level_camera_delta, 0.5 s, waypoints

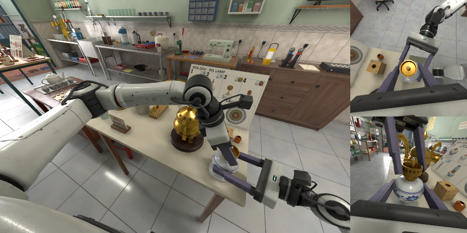R 181 417 230, -72 28 63, 66 0 75, 91. L 187 350 224, 52 85 -6, -11 0 -99, 66. Base. Camera 490, 0 65 76, 100 0 0

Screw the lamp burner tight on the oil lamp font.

R500499500500500500492 L501502500507500561500 B500500500
